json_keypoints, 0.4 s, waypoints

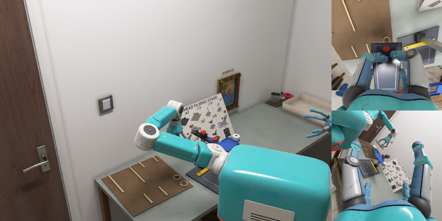R 391 -107 405, -28 96 -7, 96 28 1, 126, tips 0 -73 123, 72 0 123, 0 72 123, -72 0 123. L 235 536 243, 5 5 -100, 99 9 5, 62, tips 0 19 120, 6 0 116, 0 -56 123, -55 0 123. Base. Camera -1184 -44 1253, 81 36 -47, 39 -92 -3
{"right": {"points": [424.4, -221.6, 413.3, 320.5, -127.4, 404.3, 460.6, -86.0, 405.6], "thumb": [0.0, -72.6, 123.2], "index": [72.4, 0.0, 123.3], "middle": [0.0, 72.4, 123.3], "ring": [-72.4, 0.0, 123.3]}, "left": {"points": [229.0, 530.5, 362.3, 275.7, 539.5, 244.8, 194.4, 532.3, 240.3], "thumb": [0.0, 19.2, 119.6], "index": [5.5, 0.0, 116.3], "middle": [0.0, -56.0, 123.5], "ring": [-55.4, 0.0, 123.4]}, "base": [0.0, 0.0, 0.000]}

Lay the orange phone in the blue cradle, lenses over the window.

{"right": {"points": [424.5, -221.7, 413.1, 320.6, -127.5, 404.0, 460.7, -86.2, 405.4]}, "left": {"points": [260.5, 438.8, 394.5, 308.1, 428.5, 279.8, 245.4, 451.4, 271.4], "thumb": [0.0, 18.7, 119.4], "index": [5.6, 0.0, 116.3], "middle": [0.0, -38.2, 123.4], "ring": [-37.9, 0.0, 123.1]}, "base": [-0.1, 0.0, 0.000]}
